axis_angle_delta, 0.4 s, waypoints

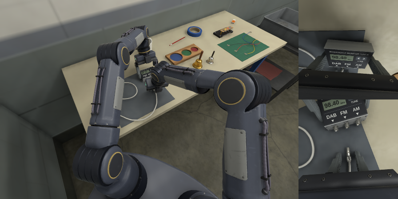R 511 216 18, 28 24 -93, 64 -77 0, 34. L 598 293 25, -25 -30 -92, 77 -64 0, 100. Camera 40 32 641, 52 24 -82, 42 -91 0

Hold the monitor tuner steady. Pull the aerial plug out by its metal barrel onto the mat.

right position: 0.0 0.0 0.0
left position: 0.0 0.0 0.0; gripper: 11.0
